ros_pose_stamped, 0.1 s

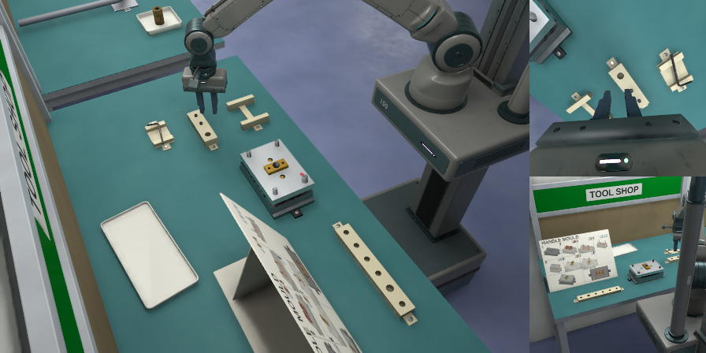R 628 -248 108, 1 1 -100, 88 -47 0, 24. Base. Camera 885 725 943, -26 -61 -75, -91 41 -1
pose: {position: {x: 0.6283, y: -0.2485, z: 0.1084}, orientation: {x: -0.858, y: -0.513, z: -0.005, w: 0.002}}
gripper: {position: 0.0243}
base: {forward: 0.0000, left: 0.0000, turn_left: 0.000}

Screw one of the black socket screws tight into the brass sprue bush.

pose: {position: {x: 0.6405, y: -0.2808, z: 0.0907}, orientation: {x: -0.822, y: -0.570, z: -0.004, w: 0.002}}
base: {forward: -0.0001, left: 0.0000, turn_left: 0.000}
